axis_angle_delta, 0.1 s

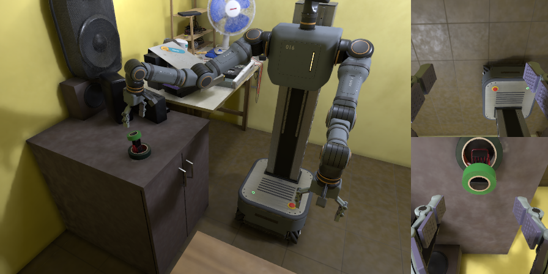R 581 -550 872, -1 -22 -98, 100 0 -1, 86. L 641 216 760, 0 0 -100, 0 -100 0, 106. Camera 1325 172 1446, -74 -38 -56, -46 89 -1

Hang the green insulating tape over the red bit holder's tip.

done
